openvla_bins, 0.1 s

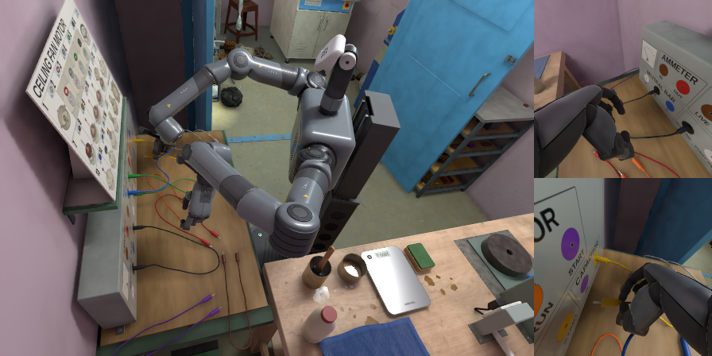R -445 -90 1178, -49 72 50, -8 -61 79, 0, tips 16 36 107, 24 51 109, 6 44 66, -13 41 59. L -253 115 901, -60 46 66, -19 -88 44, 18, tips 17 -22 108, 26 -70 109, 6 -44 75, -13 -40 67. Base. Camera 951, 16 -66 -74

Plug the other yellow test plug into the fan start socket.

139 129 122 108 130 126 0 128 128 128 128 128 128 128 128 129 128 127 129 128 128 128 128 128 128 48 128 128 128 128 128 128 128 128 128 128 128 128 128 128 128
